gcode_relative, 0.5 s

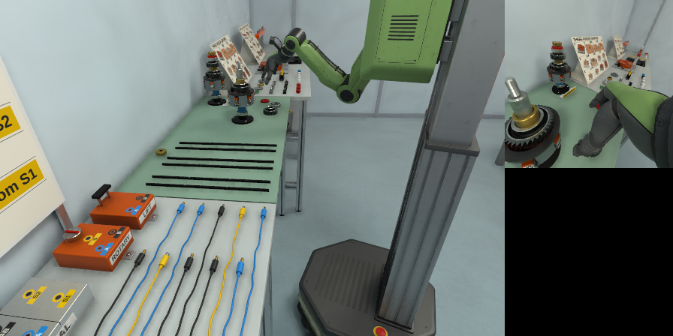R 564 -293 972, 39 21 -90, 55 -83 4, 55, tips 15 -2 124, 15 93 127, 7 44 75, -10 41 66. Base. Camera 16 907 1303, 40 -76 -51, -90 -44 -4

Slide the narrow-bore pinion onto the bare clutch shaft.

G91 G1 X-41.1 Y-53.1 Z-85.6 A1.8 B-0.7 C-8.1 S55.3
M100 (thumb) 0.0 -2.6 -0.5
M100 (index) 0.2 -0.4 -0.3
M100 (middle) -0.5 0.0 0.4
